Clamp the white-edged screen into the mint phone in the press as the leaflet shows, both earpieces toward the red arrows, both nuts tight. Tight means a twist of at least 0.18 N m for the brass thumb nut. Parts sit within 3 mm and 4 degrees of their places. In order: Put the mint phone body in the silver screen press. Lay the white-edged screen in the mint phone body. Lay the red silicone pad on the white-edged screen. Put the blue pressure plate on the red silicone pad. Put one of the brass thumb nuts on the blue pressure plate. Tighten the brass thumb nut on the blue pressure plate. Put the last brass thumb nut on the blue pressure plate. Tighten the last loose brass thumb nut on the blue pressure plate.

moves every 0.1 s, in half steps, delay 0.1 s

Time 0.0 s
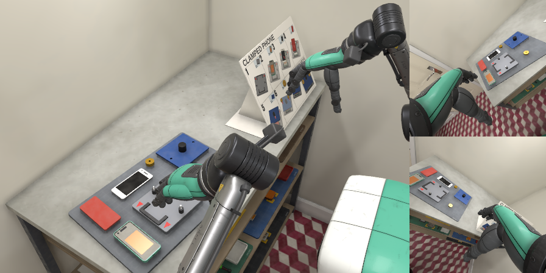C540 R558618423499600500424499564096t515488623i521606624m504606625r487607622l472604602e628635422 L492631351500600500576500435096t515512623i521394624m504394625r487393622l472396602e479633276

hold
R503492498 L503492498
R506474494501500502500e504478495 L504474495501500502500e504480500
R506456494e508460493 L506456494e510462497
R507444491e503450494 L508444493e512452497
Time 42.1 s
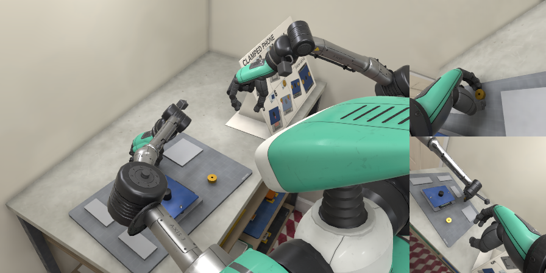C540 R524638444499600501404499529034t515522624i524571625m506572625r490541566l479539560e622628448 L452696451499600499596500472030t515475624i523429625m506429625r490460565l478461559e465630360

Lt499498501i500503501m500504501
Lt500497500i500504500m500504500
Lt500499500i500502500m500501500
Lt500496499i500502499m500502499r500500499l500500499
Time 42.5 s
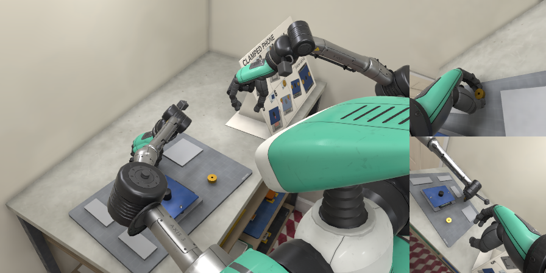C540 R524638444499600501404499529034t515522624i524571625m506572625r490541566l479539560e622628448 L452696450499600499596500472024t515473624i523434626m506434625r490460566l479461560e465630360

Lt501492498i500503499m500504498r500500497l500500498
L500496500t501489497i500505499m500505498l500500497
L500486500r500500497
L500472500i499505499m500505499r500500497l501499497
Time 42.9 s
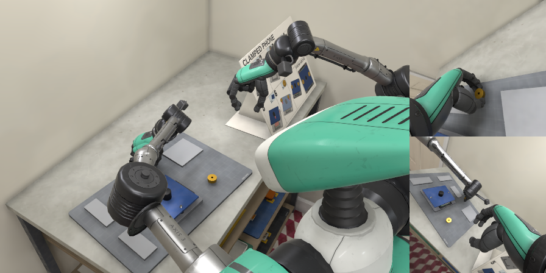C540 R524638444499600501404499529034t515522624i524571625m506572625r490541566l479539560e622628448 L452696450500600499596500472021t515471624i524434625m506434625r490460563l479461557e465630360

L500452500r500500497
L501432496500496500500m500506498r500500497l501499498e506466494
L503422481500476500500r500500497l500500498e512460496
L510424463501450498500e520464506
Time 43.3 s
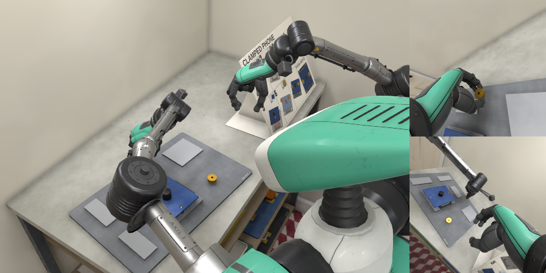C540 R524638444499600501404499529034t515522624i524571625m506572625r490541566l479539560e622628448 L452684450499600499597500475021t515471624i524435625m506435625r490460560l479460554e465626360

L514452442501422498500r500499497l500500498e521480511
L515480429498402499500e524496518
L515498422497392501500e520510520
L516500420497390501500r499499499l500499499e518498512
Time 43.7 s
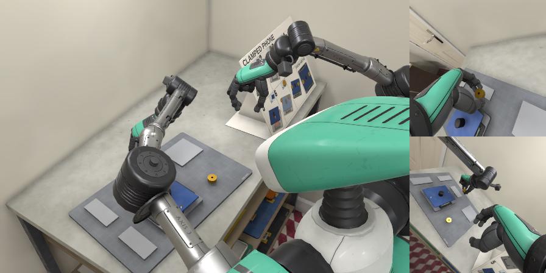C540 R524638444499600501404499529034t515522624i524571625m506572625r490541566l479539560e622628448 L455676437500600500594500535021t515471624i523435625m506435625r490459557l479460552e469621361

L517504423498394499500e514486504
L515508429498402499500e507480497
L511520447497428501500r500498499l500499499e498492496
L506534466497456501500e491510499
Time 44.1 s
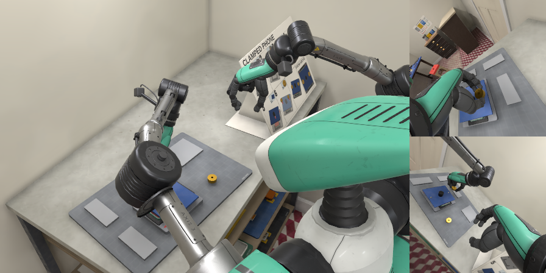C540 R524637444499600501404498529034t515522624i524571625m506572625r490541566l479539560e622628448 L459677422500600500546500589021t515471624i523435625m506435625r490458556l478459551e471618362

L503540485498478499500e490520501
L501528496e494512501
L501516498
L501506498
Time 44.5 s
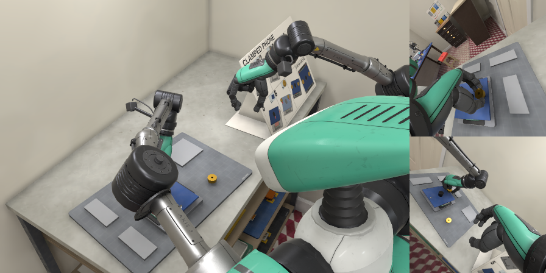C540 R524638444499600501404499529034t515522624i524571625m506572625r490541566l479539560e622628448 L459684419500600500533500594021t515471624i523435625m506435625r490457556l478458551e469620361

hold
hold
L500500500
L502504501
L502506501
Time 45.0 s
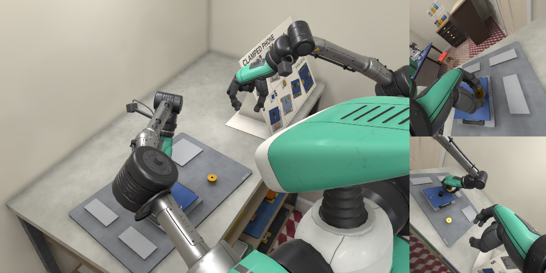C540 R524638444499600501404499529034t515522624i524571625m506572625r490541566l479539560e622628448 L459685419500600500533500594021t515471624i523435625m506435625r490457556l478458551e469621362

L500506500
L500506500
L501504498500508500500
L501502498500546500500
